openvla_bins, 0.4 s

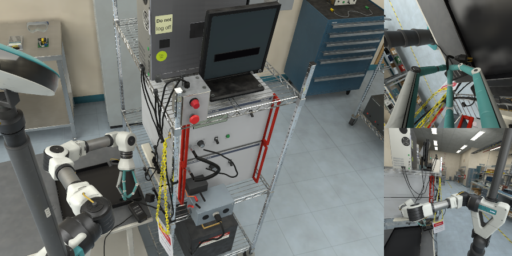R -324 345 1836, -3 99 14, 57 -10 82, 2, tips 0 -8 198, 5 4 199, 0 6 194. Base. Camera 1608, 6 -74 -67

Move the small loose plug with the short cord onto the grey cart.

130 143 114 123 84 108 96 128 128 128 128 128 128 128 128 128 128 128 128
